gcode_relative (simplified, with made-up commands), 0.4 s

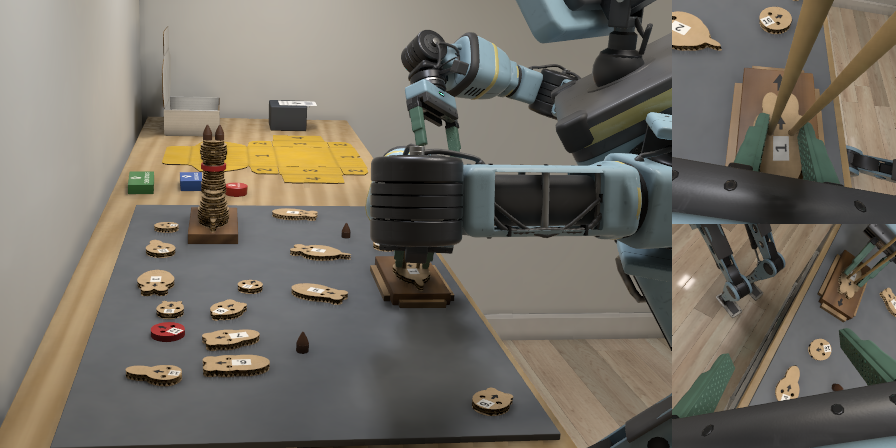R 410 -316 175, -26 57 -78, 49 77 40, 110. L 413 -23 53, 11 -69 -72, -99 -16 0, 31. Base. Camera 272 1290 515, 19 -94 -30, -98 -21 4

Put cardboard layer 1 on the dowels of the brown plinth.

T1 G91 G1 X42.9 Y63.8 Z8.5 A-2.2 B13.7 C-6.2 S110.0
